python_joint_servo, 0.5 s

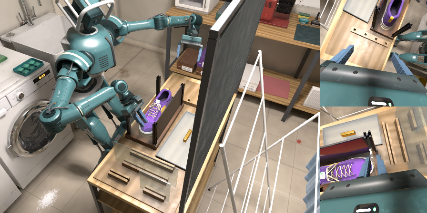R joints 77 77 -72 135 -121 82 69, 430 -310 165, 56 -11 -82, -19 -98 0, 18. L joints 87 41 -64 76 -73 95 -51, 539 177 250, -1 -50 -86, -100 0 1, 110. Torso joints 387. Base. Camera 705 -1061 1028, -18 70 -69, 96 27 2
right.servo_j([1.336, 1.352, -1.261, 2.358, -2.112, 1.436, 1.201])
right.gripper.move(0.018)
left.servo_j([1.521, 0.708, -1.123, 1.323, -1.274, 1.656, -0.882])
left.gripper.move(0.110)
torso.move(0.387)
base.move(0.000, 0.000, 0.000)

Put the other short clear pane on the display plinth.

right.servo_j([1.480, 1.369, -1.139, 2.277, -1.897, 1.553, 1.053])
right.gripper.move(0.036)
left.servo_j([1.515, 0.709, -1.125, 1.326, -1.276, 1.651, -0.884])
torso.move(0.390)
